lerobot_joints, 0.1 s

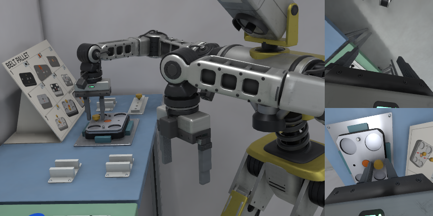R joints 59 96 -54 108 -86 94 -41, 331 -473 910, 1 0 -100, 81 -58 1, 34. L joints 104 35 -88 98 -77 98 -115, 437 128 982, 0 0 -100, 0 100 0, 110. Torso joints 327. Base. Camera 919 752 1373, -54 -78 -32, -81 59 -5
{"right_j1.pos": 59.3, "right_j2.pos": 95.5, "right_j3.pos": -54.3, "right_j4.pos": 108.0, "right_j5.pos": -86.0, "right_j6.pos": 93.6, "right_j7.pos": -41.0, "right_grip.pos": 31, "left_j1.pos": 104.2, "left_j2.pos": 35.1, "left_j3.pos": -87.9, "left_j4.pos": 98.4, "left_j5.pos": -76.9, "left_j6.pos": 98.3, "left_j7.pos": -115.4, "left_grip.pos": 100, "t1.pos": 327.1, "forward.pos": 0.0, "left.pos": 0.0, "turn_left.pos": 0.0}

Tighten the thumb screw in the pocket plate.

{"right_j1.pos": 62.0, "right_j2.pos": 95.3, "right_j3.pos": -56.4, "right_j4.pos": 107.8, "right_j5.pos": -85.9, "right_j6.pos": 94.3, "right_j7.pos": -69.2, "right_grip.pos": 31, "left_j1.pos": 104.4, "left_j2.pos": 35.0, "left_j3.pos": -87.8, "left_j4.pos": 98.2, "left_j5.pos": -76.7, "left_j6.pos": 98.6, "left_j7.pos": -115.5, "left_grip.pos": 100, "t1.pos": 325.0, "forward.pos": 0.0, "left.pos": 0.0, "turn_left.pos": 0.0}
